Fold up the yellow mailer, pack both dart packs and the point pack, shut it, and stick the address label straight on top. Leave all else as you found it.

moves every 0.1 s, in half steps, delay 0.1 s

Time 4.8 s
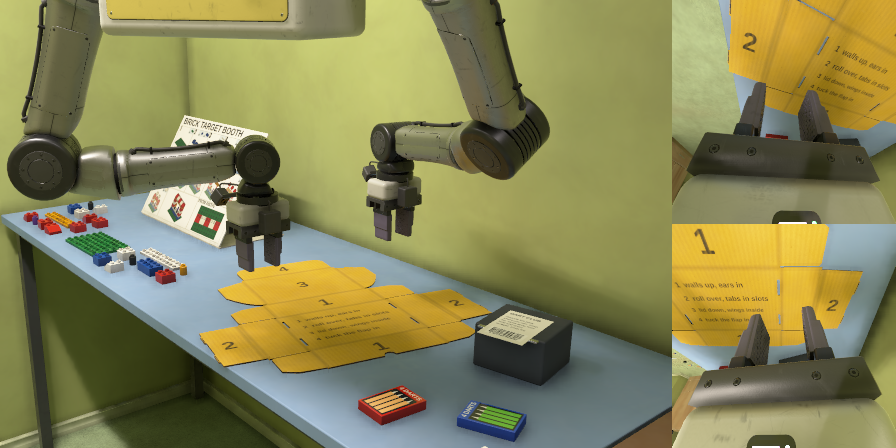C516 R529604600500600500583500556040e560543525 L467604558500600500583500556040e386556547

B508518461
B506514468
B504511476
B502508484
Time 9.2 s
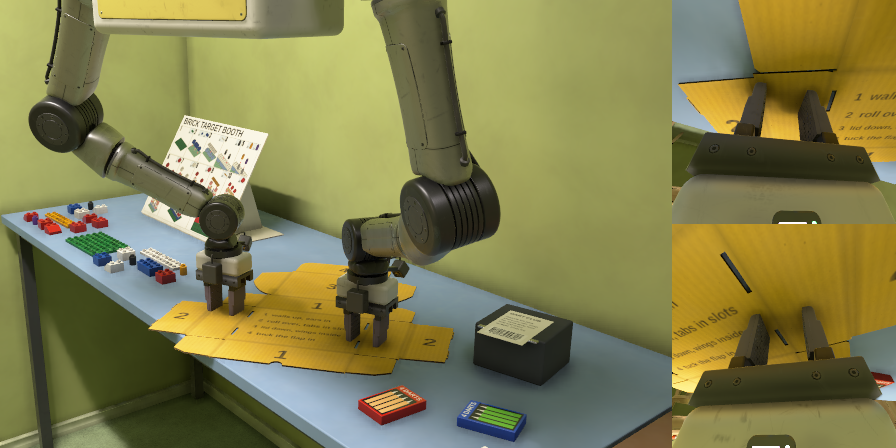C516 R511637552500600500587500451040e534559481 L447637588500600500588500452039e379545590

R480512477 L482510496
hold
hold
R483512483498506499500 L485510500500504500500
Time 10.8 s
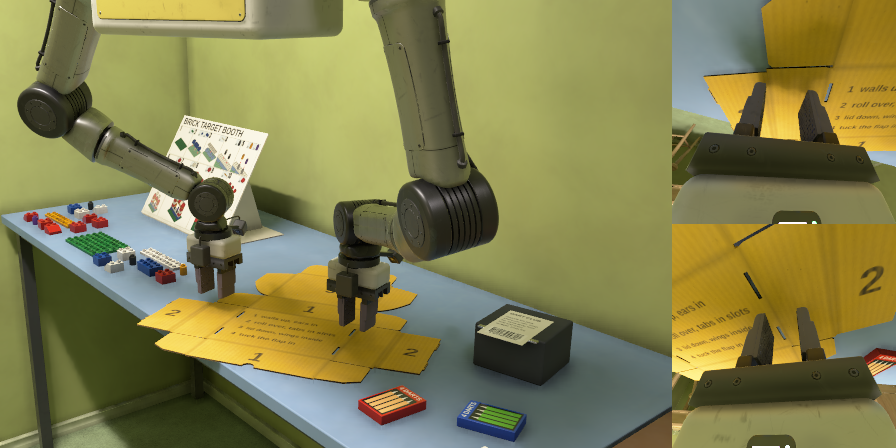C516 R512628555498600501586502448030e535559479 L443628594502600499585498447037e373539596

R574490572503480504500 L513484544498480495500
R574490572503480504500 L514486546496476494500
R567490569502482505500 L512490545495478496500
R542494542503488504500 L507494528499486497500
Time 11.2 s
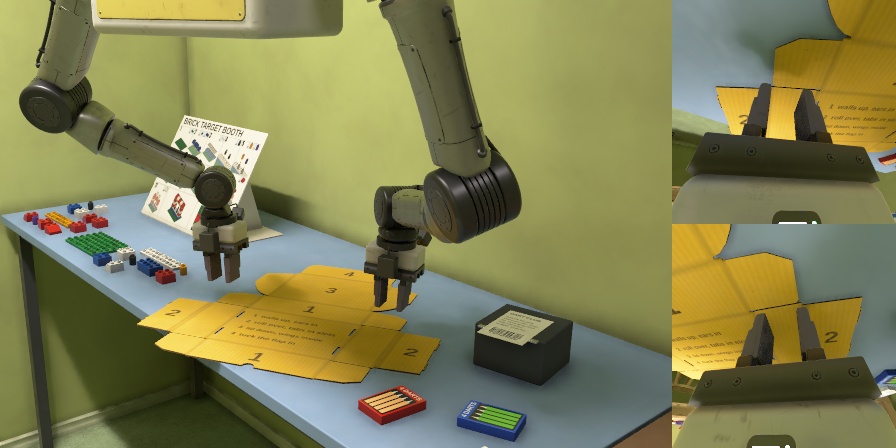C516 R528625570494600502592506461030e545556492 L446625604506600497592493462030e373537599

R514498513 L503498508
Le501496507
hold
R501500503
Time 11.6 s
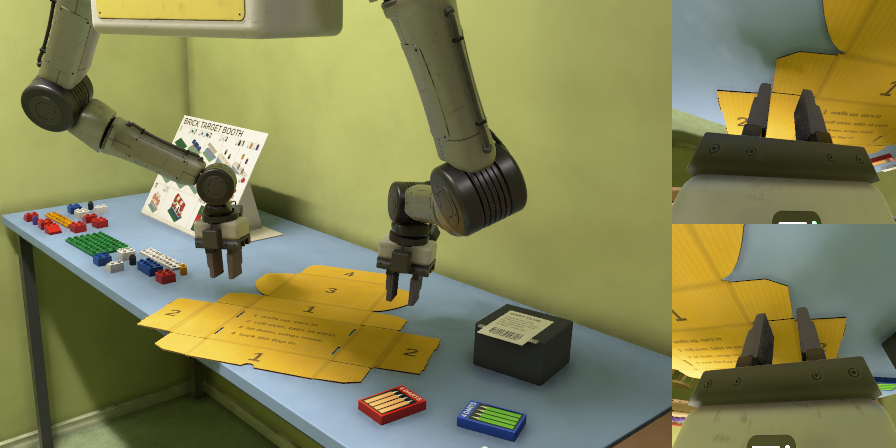C516 R530625572494600503593507464030e546555494 L446625605507600498593493464030e373537600

R498506499 L499506497
R496530498 L498532499
R494554499 L500554500500502500500
R494554499 L501554498
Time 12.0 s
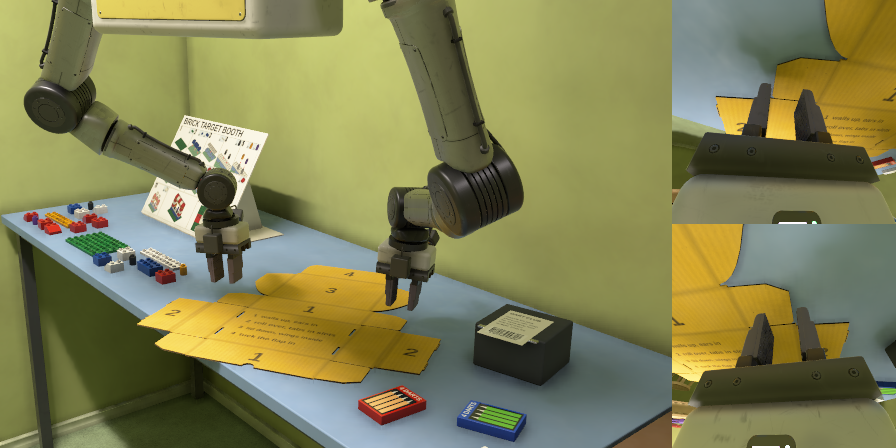C516 R529631572494600503593507463030e543556495 L446631605507600497593493464030e376539598

R496538500 L503538499
R497524501 L504524502
R497516501 L504516500
R492508503 L506508496
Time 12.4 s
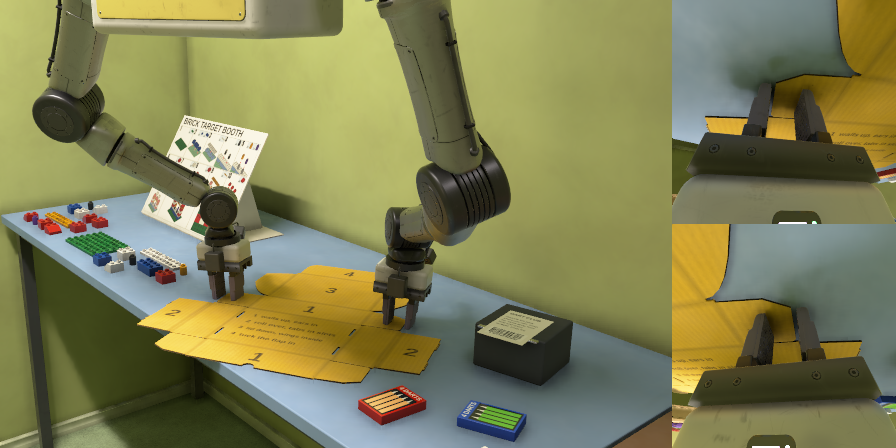C516 R528637572494600503593507463029e541556497 L446637605506600498593493463030e379542597

R487506505 L511506494
R483506508 L517506492
R481504507 L518504491
R485494504 L515494492
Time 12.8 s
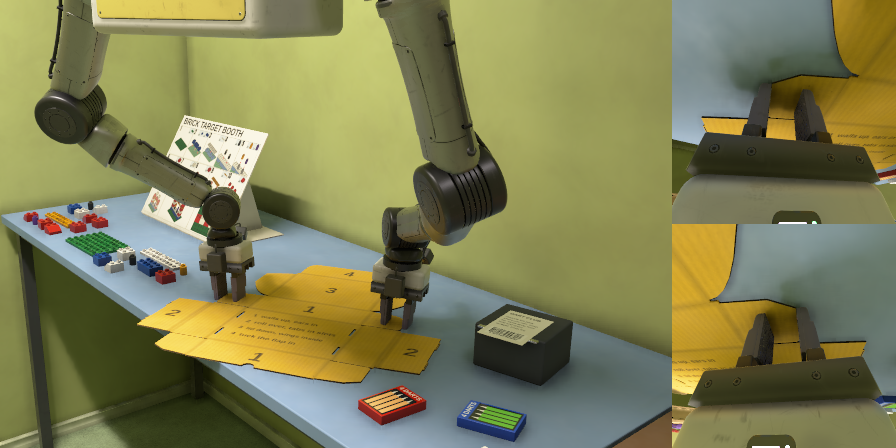C516 R527637573495600502593506463030e540557498 L447637605505600498593494463030e379543597

R485484504 L517484492
R484476506502500505500 L517474492496500494500
R483470508504500511500 L517468492494500489500
R478464510506500516500 L519464491494500484500
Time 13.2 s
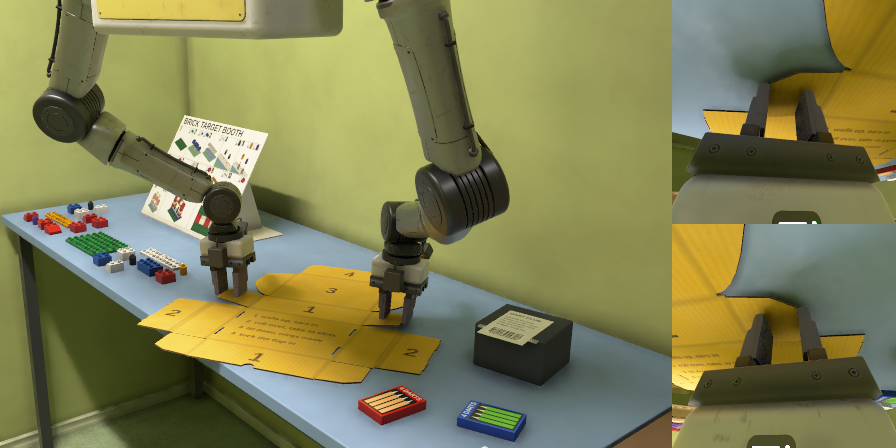C516 R527633573494600502593507463032e541557497 L448633604507600497593493463032e378542597

R473460510509500519500 L525462490491500481500
R466460511510500525500 L531458486490500475500
R458462514511500529500 L539458483489500471500
R450466517512500530500 L547464480488502470500
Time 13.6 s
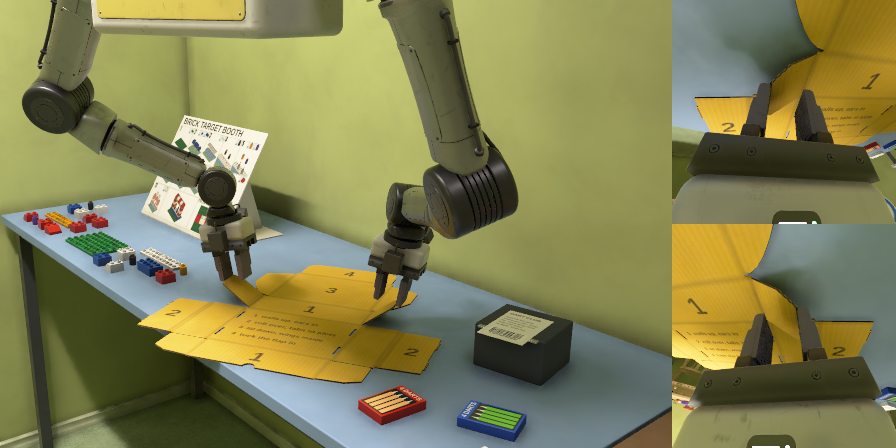C516 R523623575478597508590523464031e543556493 L452623602522597491591476465031e372537599

R444472520512500530500 L552472478488502470500
R442484521511500529500 L558484476489500471500
R440496520510500525500 L560494475490500473500
R442512521508500521500 L558510474492500479500e529522496
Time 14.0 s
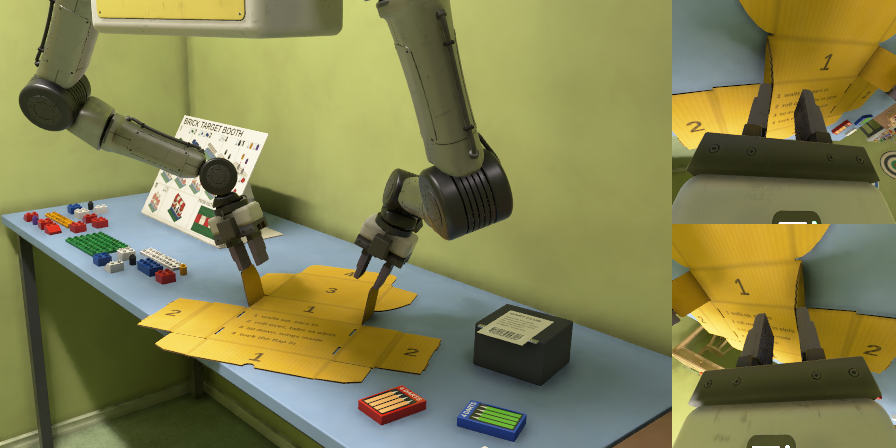C516 R511617579460590516584543466029e540557493 L464617598540590484584457467029e373538598

R445524518506500516500 L553522476494502484500
R453538516505500509500 L545536479
R455536516 L544536481
R466542515 L535542486
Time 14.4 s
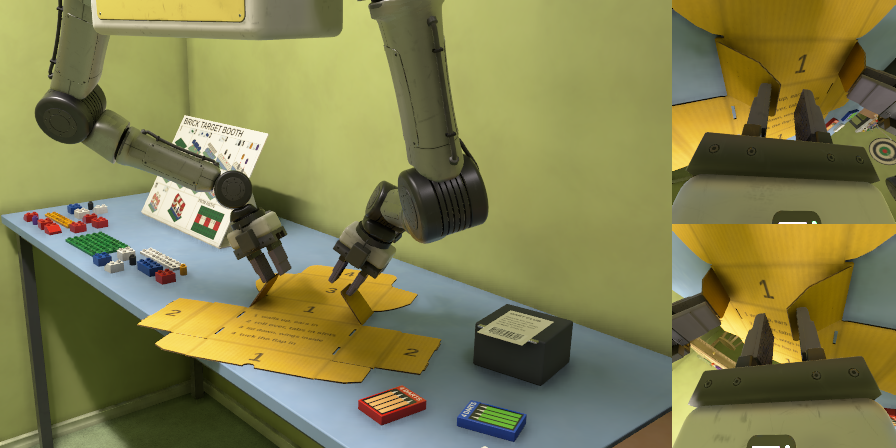C516 R501624583454587518580550468030e533559498 L474624594546587481581450468030e382544596

R473542511 L527544490
R484530506 L514530493
R497508501 L503508499
R516474494497500496500e521496488 L486474507501500503500
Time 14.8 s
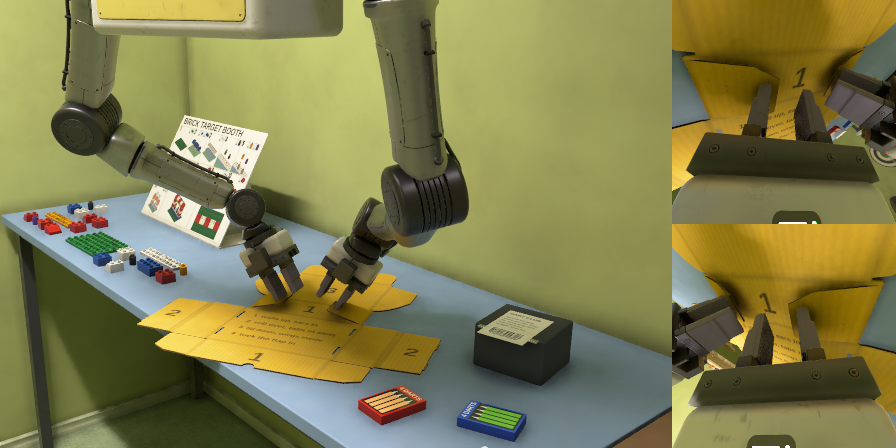C516 R497630585454587519580550468030e529559501 L478630592546587481580450467030e387547594

R533448487495500491500e538496476 L469448514503498508500
R548446483494500484500 L453446520506498516500
R558458476490500478500 L441458523509500524500
R569470470489500471500 L429470529511500529500
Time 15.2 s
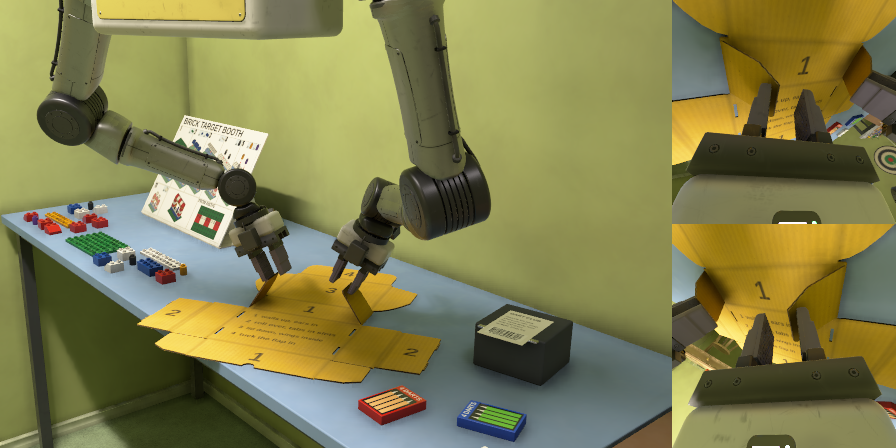C516 R505621582461591515584541466030e535558497 L470620595539591485585458467030e380543597

R572478465487504467540 L427478534512496532540
R542480449479530468540 L456482548507468536540
R505480432477558469540 L493482563505436537540
R479484422481572474540 L520484571503422532540e554526503
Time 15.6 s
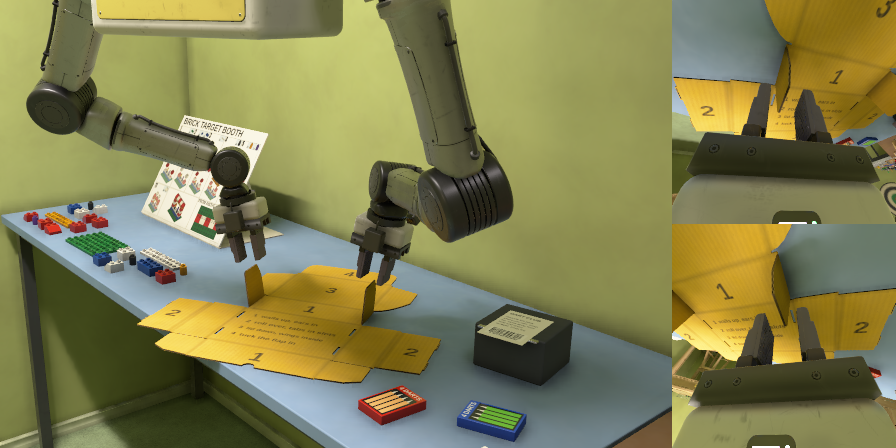C516 R516615570489599506582513444038e539558488 L459615607513599496598487487040e377540599

R466490422485574480540 L533490571502420525540
R451498424490576489540 L551500575501420516540
R443504425494576495537 L563510569498422508536
R438510425496576498500 L572516569498424504500
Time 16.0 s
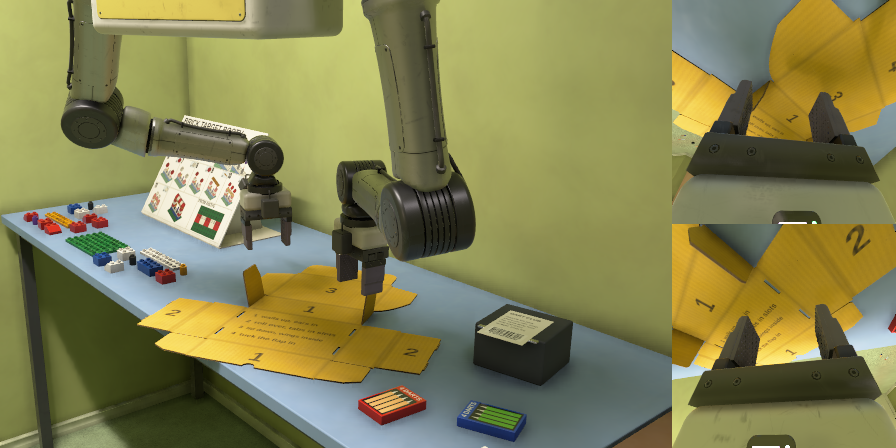C516 R506614553500600500539500408074e522560473 L469615622501600500589500545076e393547599

R438516429500574500500e410490427 L576520569499426502500
R438526434500570500500e414484433 L580526566502432501500
R439538436500566500500e416480443 L579536557503438499500
R441550442500560500500 L581544553503446499500
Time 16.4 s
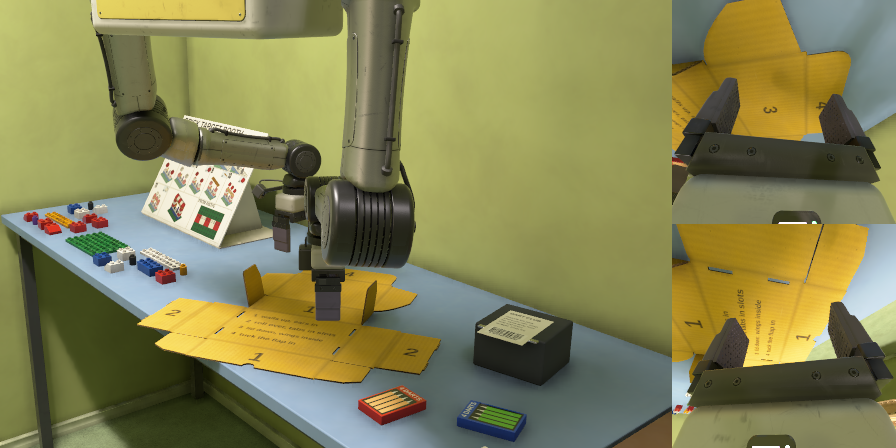C516 R493619539500600500487500401093e503557459 L485620636500600499555501583094e417550599

R449556449500552500500 L576546545501456498500
R469536472500530500500 L550528526501476498500
hold
hold
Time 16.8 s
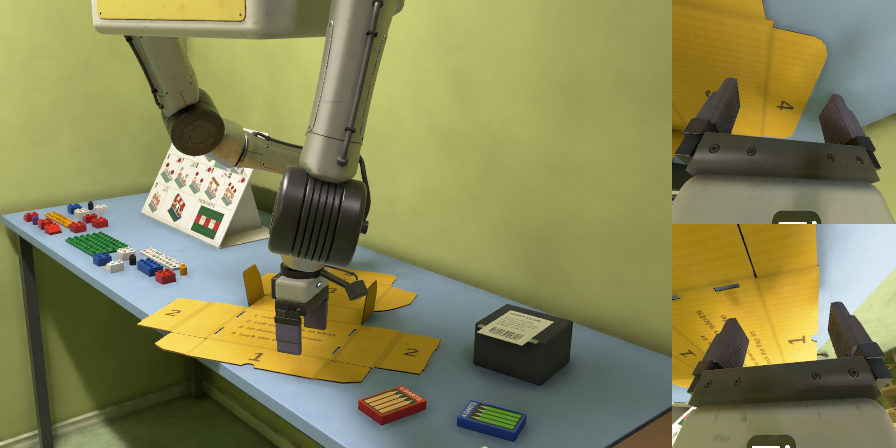C516 R486627532500600500463500407093e493554455 L495627642500600499537501593094e434548599

R500500500
R501504498 L502506501
R501522498 L500524500
R503538499 L500540500
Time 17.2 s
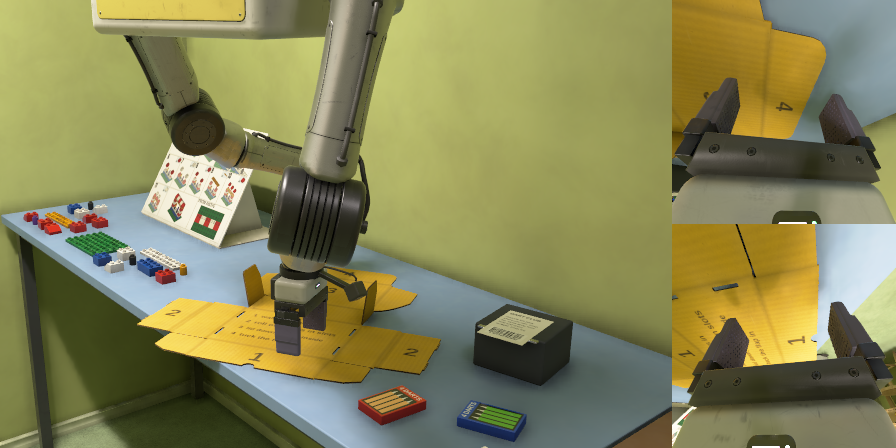C516 R486629532500600500463500407093e493554455 L495629642500600500537500593094e435548599

R502540501501500498500 L500542500502500501500
R500534500 L500534500
R500526500e508504511 L499526502
R500520500 L500518500
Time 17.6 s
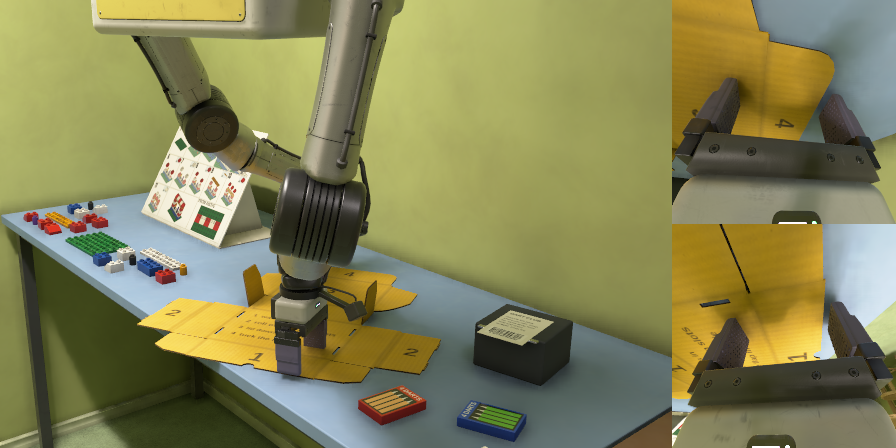C516 R486636531501600500463500407093e494555458 L495637642500600500537500593094e442546599

R502514501 L500514500
R500514500499500502495 L498516499500500500495
R501514503497500501500 L499516497
L498514495
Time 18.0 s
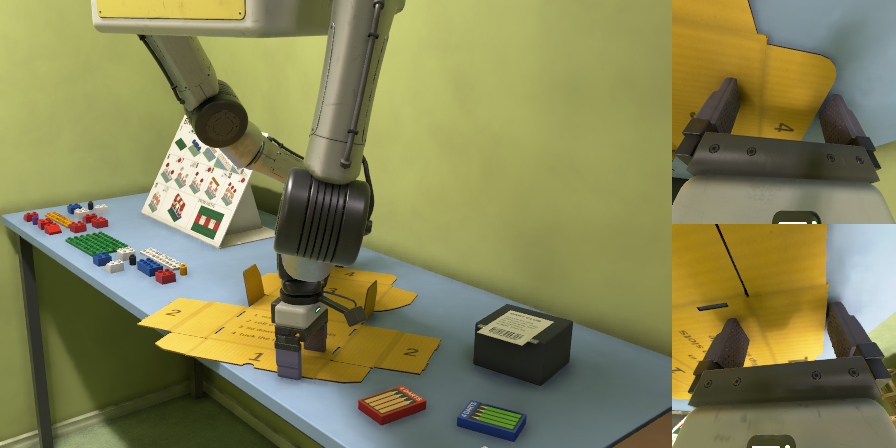C516 R486637532501600502463502407092e494555458 L495637642499600498537502593094e445544600

hold
R502512501 L497514496505498498495
R501512498495500502495
hold
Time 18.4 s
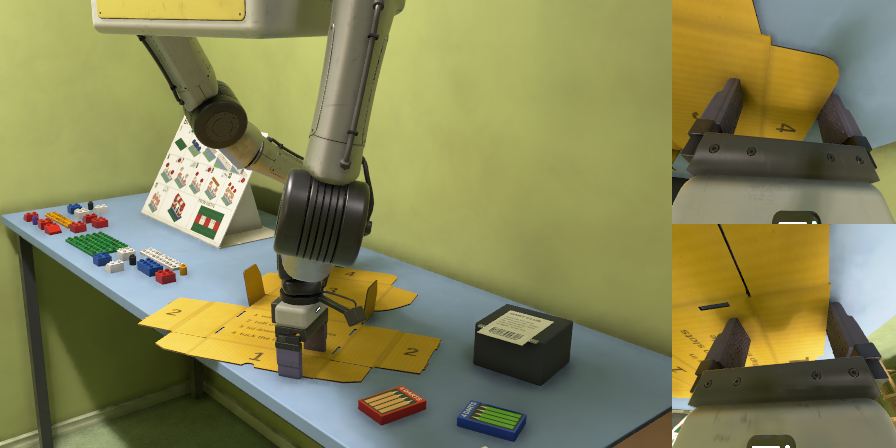C516 R486637532501600502463503407089e494555458 L495637642499600498537503593088e444545599

L499514497
R501512498 L499514497506500496495
R501510498489500504500 L499512497509500495500
R501508498484500506500 L497510496514500493500
R500504500478500510500 L497508496521500492500
R502500501473500511500 L498504495525500490505e447524482
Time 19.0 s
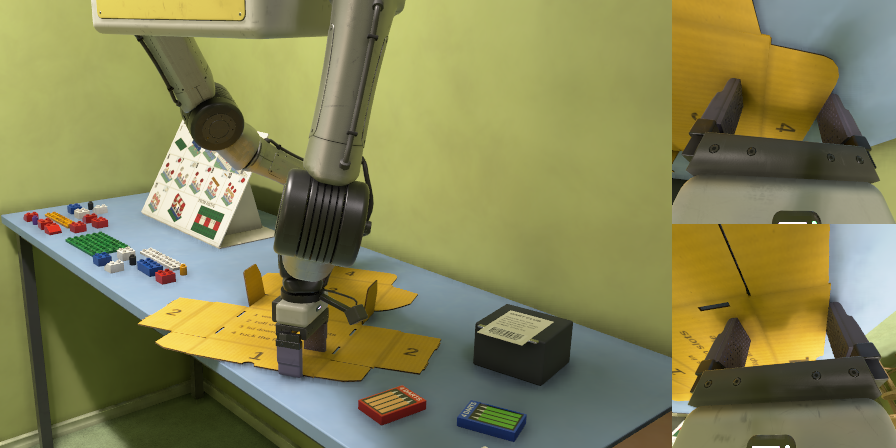C516 R486636532499600498463497407089e494556460 L495636642501600502537498593087e439547598

R501498503468500512500 L496502494528500487500
R503498504468500512505 L494502493530500488500
R503498504465500513500 L495502491530500488505
R504498506465500513505 L494500489530500488500
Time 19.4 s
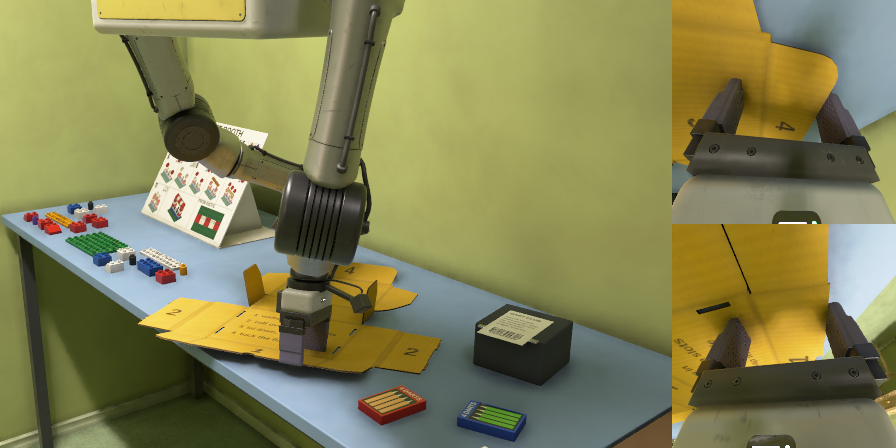C516 R486634533492598481464479409088e494558466 L495634642507598518536481591085e431551595

R506498507465500513500 L494502489530500488505
R505500509468500512505 L493502488528500487505
R505502509472500509505 L493504486526500488505
R504504506477500507505 L493506488520500490505
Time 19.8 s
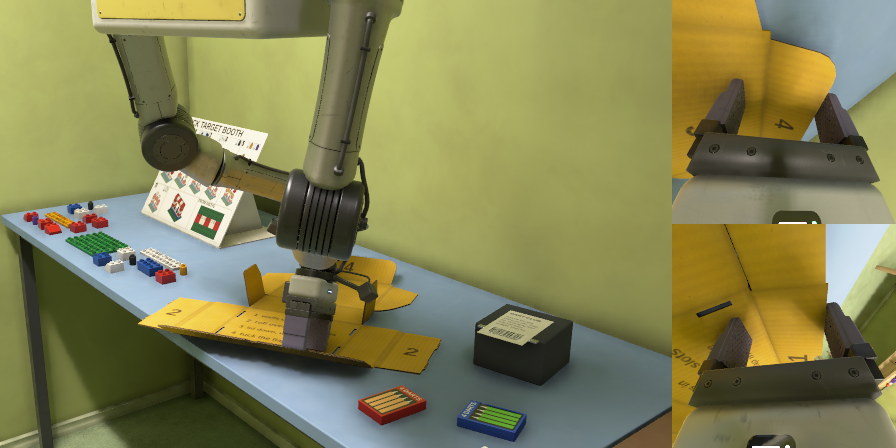C516 R487631534483589458467454417084e494560479 L495632641515591539534458584081e421555588

R503508504487500505505 L494510489511500494505
R502512501496500500511 L495514491501500498515
R501518498509500495500e508500488 L497520496489500504500
R498518495519500491500 L496520498481500507500
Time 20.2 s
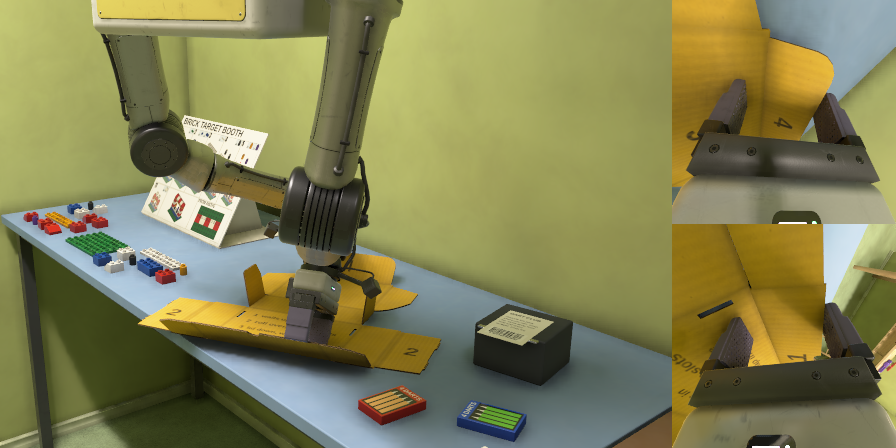C516 R487630535481585452469448421083e495560481 L495631640518588544532453582078e421555588

R500504496517500492500 L495504496486500507500e505492518
R500486500509500495500 L491490481489500504500
R497474507514500493500 L484476455473500510500
R489470506524500491500 L480464435454500518500
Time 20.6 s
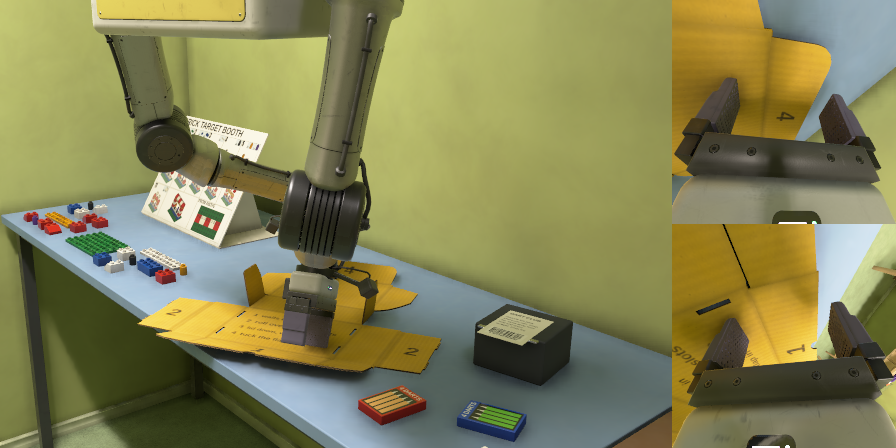C516 R487629534485591462466459415094e494559474 L494630638513593533534464587094e419554591

R483474499530500488500 L475472416453500520500
R483480494530500488495 L473486410462500515500e481504489
R482484487530500488500 L470500409475500510500
R483488483532500488500 L470512409489500506500
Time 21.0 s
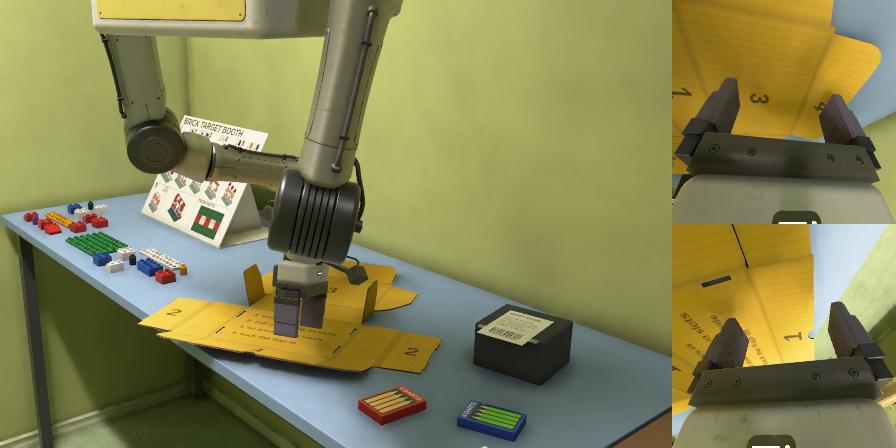C516 R484624534493598480464479409094e492557465 L489625623502600506537494593094e417555589

R484492473530500488500e504478431 L470522404495500502500
R485498466530500488495 L471528407
R483502466530500488500 L473534412
R483504461527500490495 L475536417e472508456
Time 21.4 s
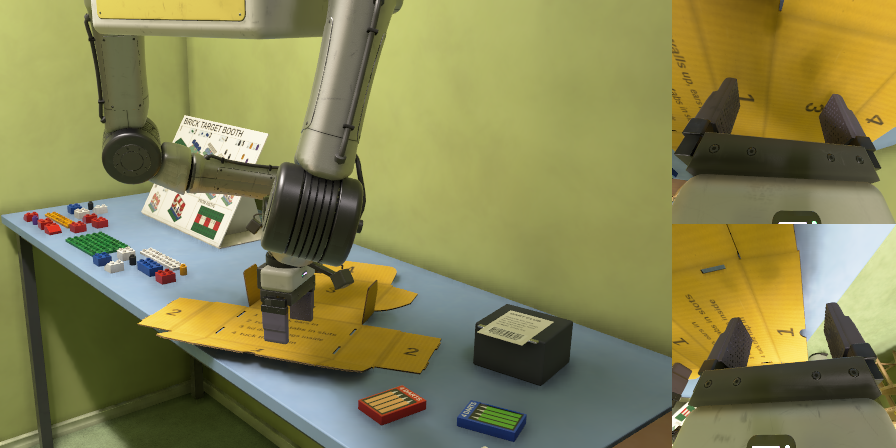C516 R480622529502600503463504407084e492552451 L483629604500600500537500593094e409558579

R490502475516498494500 L484524449
R498500495505500498495
L502500505
R500502500500500500495
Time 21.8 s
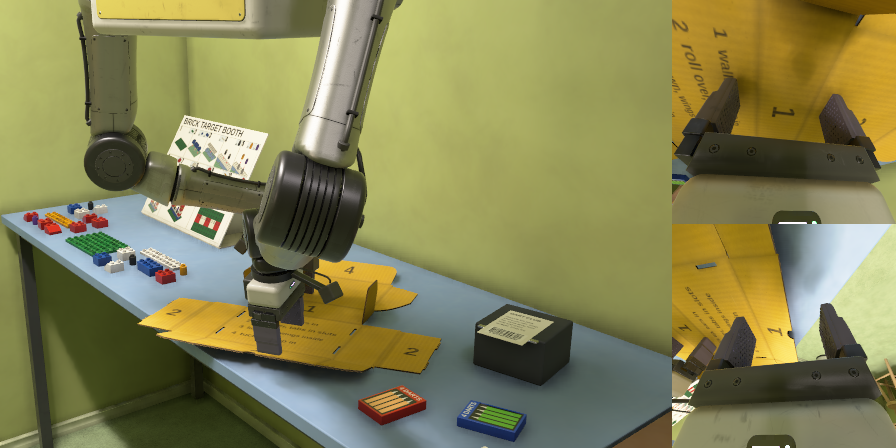C516 R478622525507598516463517409074e491548442 L480633592500600500537500593094e405559573

L499502497
R500502500500500500495
hold
R500500500500500500495
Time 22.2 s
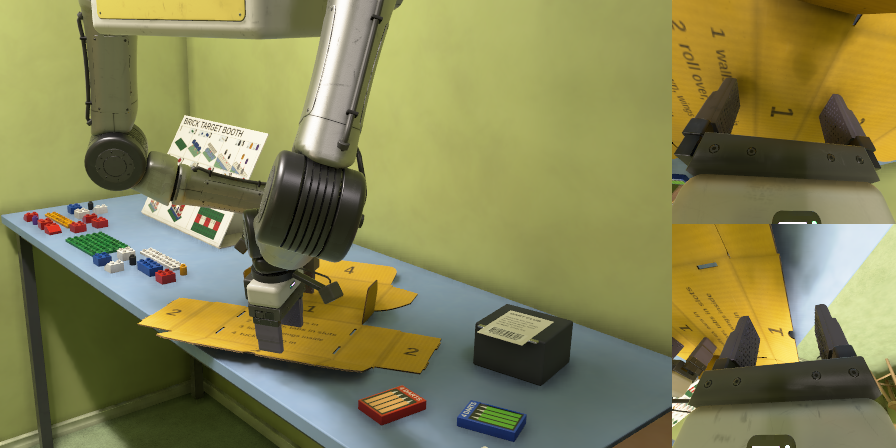C516 R478622524507598516464517409064e491548442 L479634592500600500537500593094e405559573

hold
R500500500500500500495
hold
R500500500500500500495
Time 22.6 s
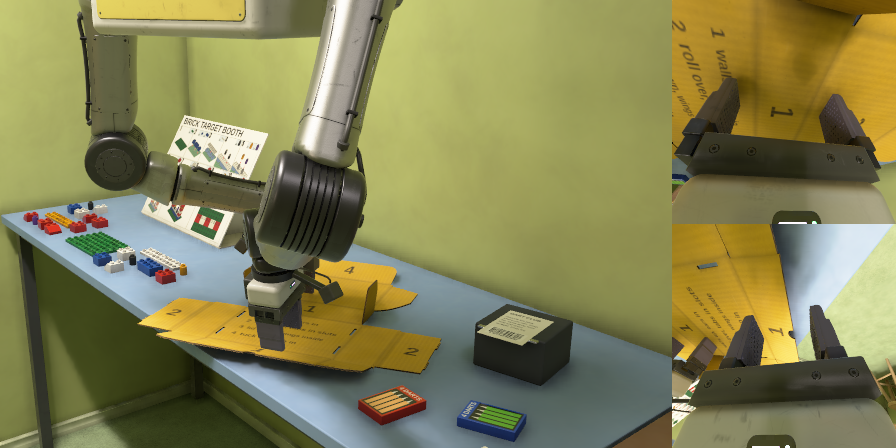C516 R478622524507598516464517409054e491548442 L479634592500600500537500593094e405559573

hold
R500502500500500500495
hold
R500500500500500500495
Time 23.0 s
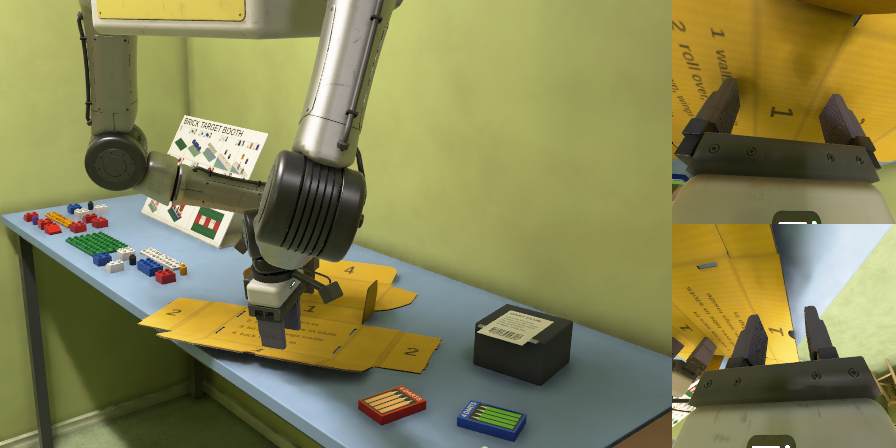C516 R478622524507598516464517408044e491548442 L479634592500600500537500593094e405559573

hold
R500500500500500500495
hold
R500500500500500500496
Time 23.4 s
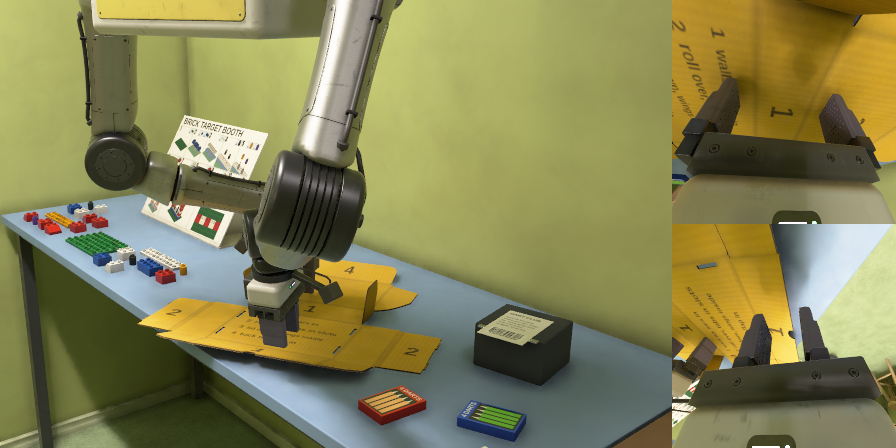C516 R478622524507598516464517409034e491548442 L479634592500600500537500593094e405559573

Le501502487
Le504504478
hold
hold
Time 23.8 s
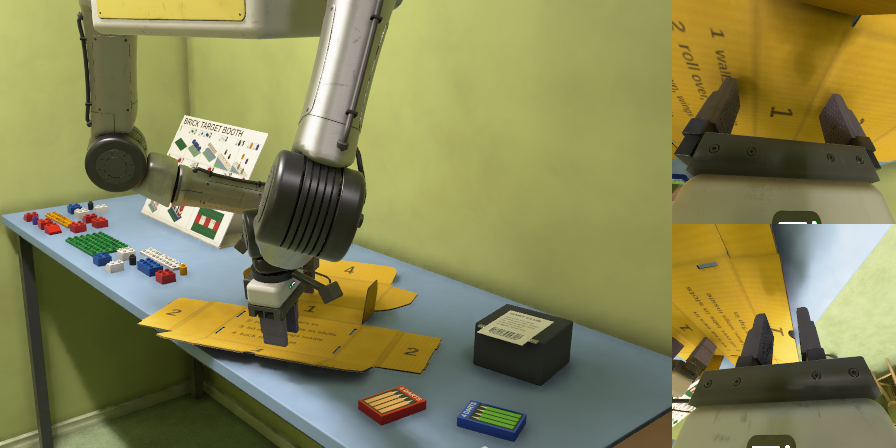C516 R478622524507598516464517408030e491548442 L479634592500600500537500593094e406559571

hold
R502524501513500495500 L500510500
R503548504525500490500 L501518503
R503554504527500489500 L502520501
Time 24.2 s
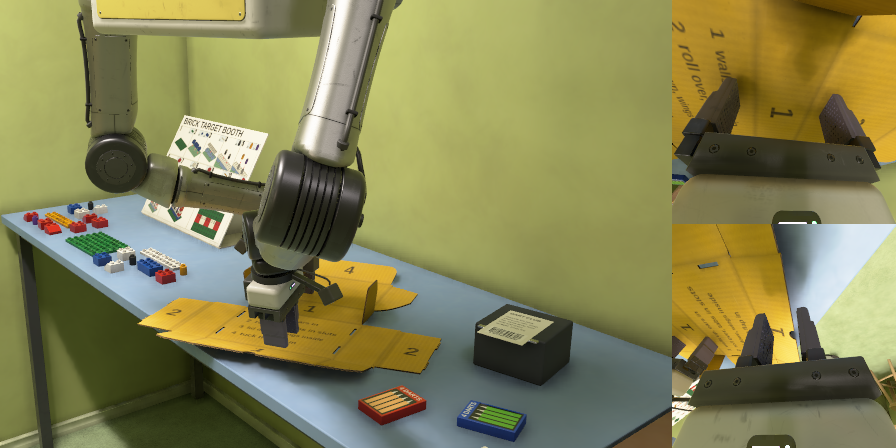C516 R478626525509597522464524410030e491548442 L479635592500600500537500593094e407560570

R501544507527500490500e501502503 L501518503
R503530508521500492500e501502503 L499514502
R507516514516498494500 L499518502
R511504523
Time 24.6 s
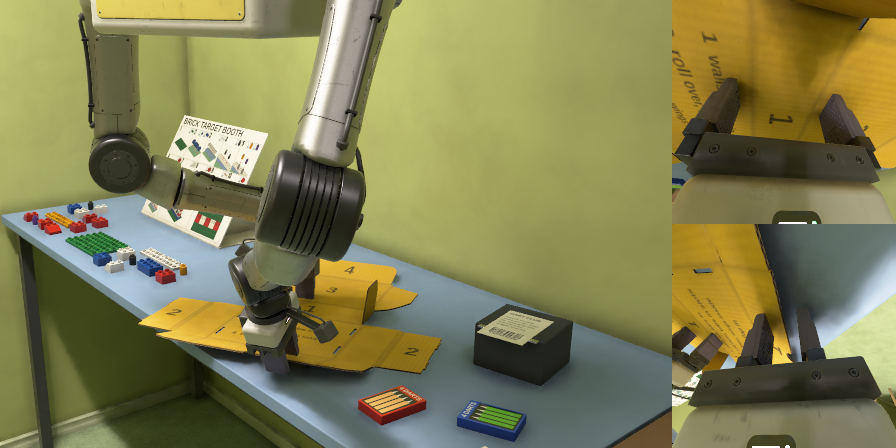C516 R479634526516591539467542416030e491548443 L480637592500600500537500593094e408560570

R515492529
R516464536
R517438543 L498518499
R518442546e509508509
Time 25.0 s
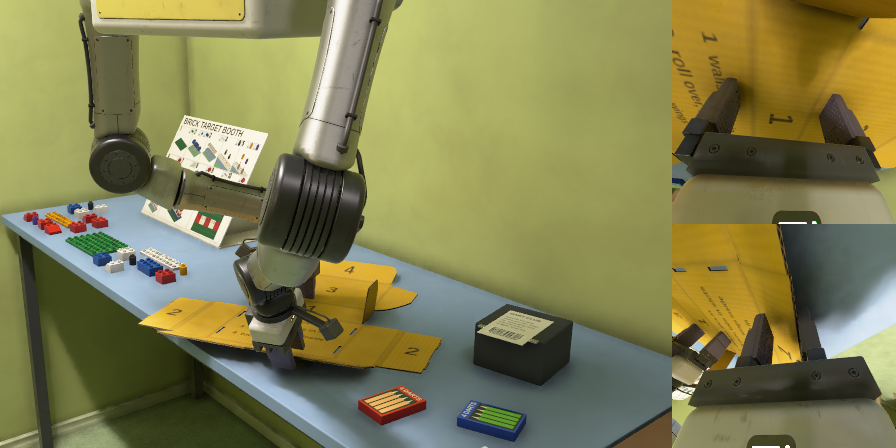C516 R481630532516590540467543416031e492549444 L480637593500600500537500593094e408560570

R517462543e511512518
R519478544503500499500e509514524
R518488546505500498500e507514528
R521496550511500496500e506514529
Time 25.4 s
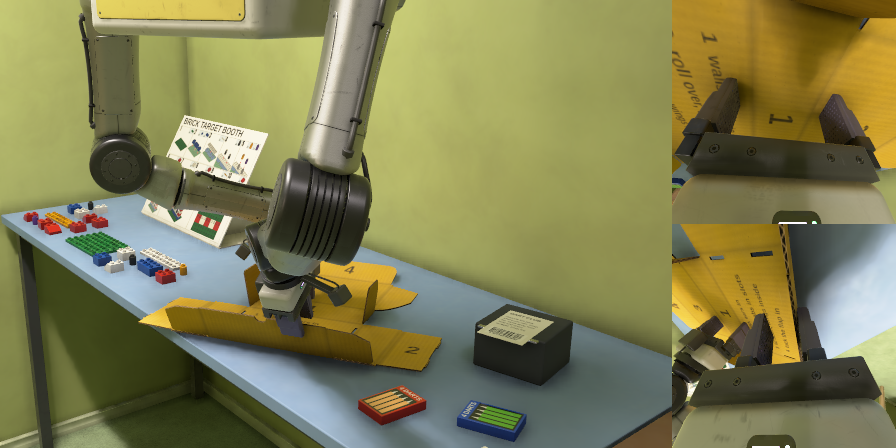C516 R484623540516590540467543416031e493551447 L480637593500600500537500593094e408560570

R519506549511500494500e505514531
R518516546508500497500
R518526542
R515534534
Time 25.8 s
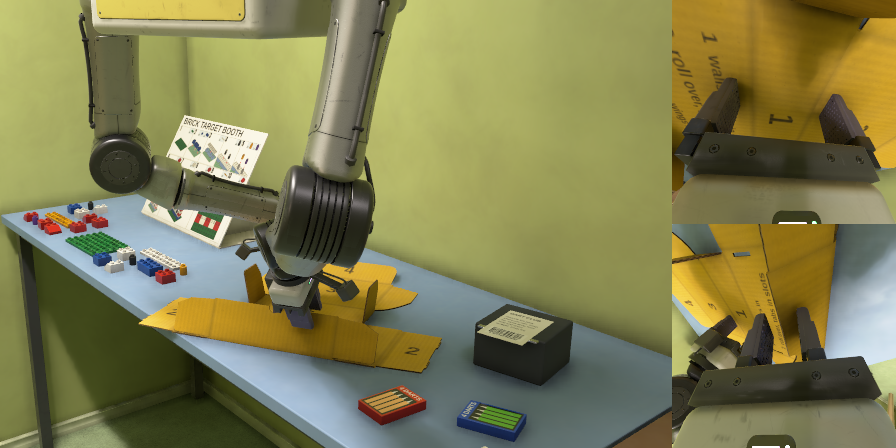C516 R488625551518587546468549419030e495555456 L480637593500600500537500593094e408560570

R512534526
R509528518
R507522512
R502500501497500501500
